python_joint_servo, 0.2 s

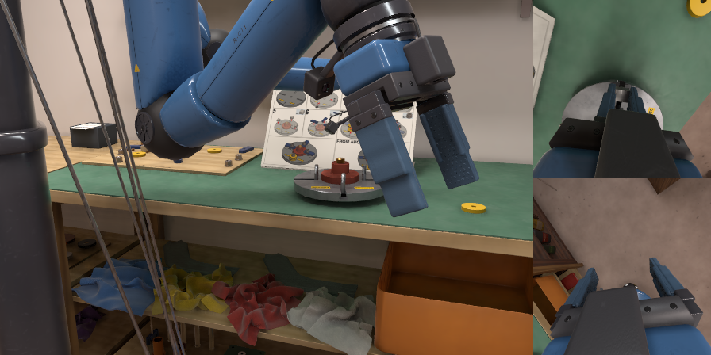R joints 72 -4 135 0 -104 0, 196 -576 224, 14 -43 -89, -95 -31 0, 94. L joints -22 35 51 3 -72 -12, 642 -19 55, 22 -14 -97, -54 -84 0, 25. Torso joints 801. Base. Camera -117 -852 337, 46 85 -26, 88 -48 -1
right.servo_j([1.260, -0.062, 2.356, 0.003, -1.822, -0.004])
right.gripper.move(0.094)
left.servo_j([-0.378, 0.613, 0.890, 0.049, -1.250, -0.206])
left.gripper.move(0.025)
torso.move(0.801)
base.move(0.000, 0.000, 0.000)

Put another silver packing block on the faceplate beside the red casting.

right.servo_j([1.261, -0.062, 2.357, 0.003, -1.822, -0.005])
left.servo_j([-0.377, 0.615, 0.884, 0.050, -1.245, -0.207])
left.gripper.move(0.000)
